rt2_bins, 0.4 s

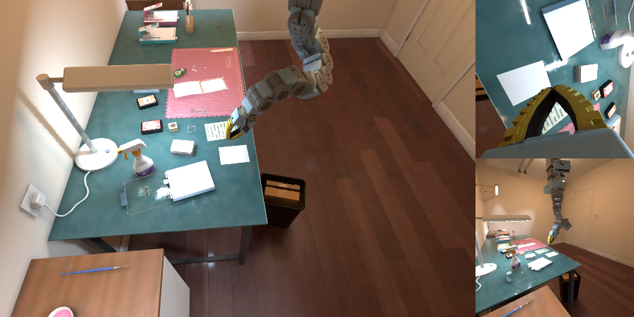R 422 -259 124, 9 -49 -87, 15 -85 50, 0. Base. Camera 1101 -224 920, -58 0 -81, -3 100 2

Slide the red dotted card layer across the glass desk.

0 128 128 116 128 128 128 254 128 128 128
